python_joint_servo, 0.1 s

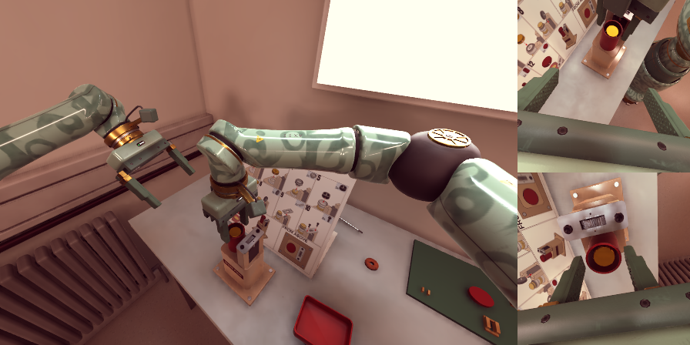R joints 105 0 -94 84 -117 105 -3, 453 67 179, 0 0 -100, -80 60 0, 51. L joints 95 52 -76 86 160 -107 -36, 505 209 260, -19 -62 -76, -96 29 0, 110. Torso joints 292. Base. Camera 173 3 543, 81 3 -59, 3 -100 0
right.servo_j([1.833, 0.007, -1.641, 1.462, -2.040, 1.834, -0.054])
right.gripper.move(0.051)
left.servo_j([1.666, 0.905, -1.319, 1.499, 2.786, -1.869, -0.631])
left.gripper.move(0.110)
torso.move(0.292)
base.move(0.000, 0.000, 0.000)

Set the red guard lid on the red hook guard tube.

right.servo_j([1.898, 0.081, -1.616, 1.533, -2.002, 1.880, -0.078])
left.servo_j([1.666, 0.904, -1.319, 1.499, 2.785, -1.868, -0.630])
